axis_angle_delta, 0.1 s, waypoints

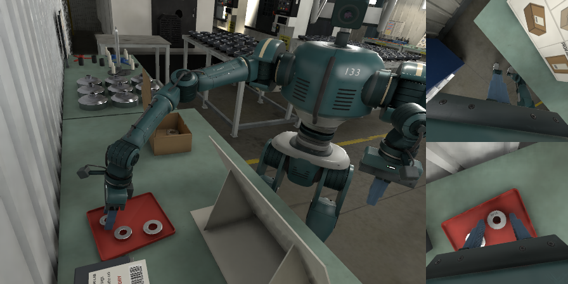R 634 -405 872, 21 -16 -96, -63 -77 -1, 54. L 350 202 1050, 1 -1 -100, 0 -100 1, 0. Base. Camera 992 82 1454, -78 -39 -49, -50 86 9

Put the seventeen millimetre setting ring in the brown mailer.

right position: 0.0 0.0 0.1; gripper: 3.1
left position: 0.0 0.0 0.0; rotation: 0.75 -0.66 -0.05 0.6
base: 0.0 0.0 0.0
